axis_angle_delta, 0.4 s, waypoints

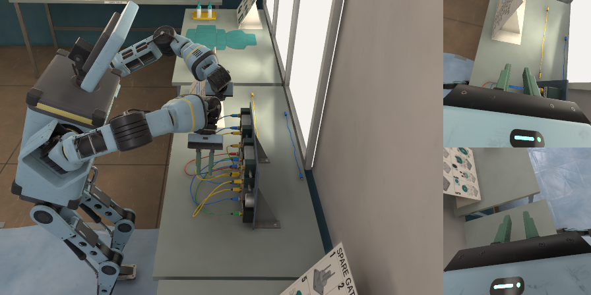R 506 -276 349, -4 -64 -77, -100 8 -1, 26. L 560 235 327, 2 65 -76, 100 -3 0, 26. Base. Camera 535 -1290 1218, 2 80 -61, 100 -1 1

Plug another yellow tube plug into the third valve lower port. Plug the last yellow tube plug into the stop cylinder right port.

right rotation: -0.11 -0.05 0.99 0.6
left position: 0.0 0.1 0.0
base: 0.5 1.4 0.0
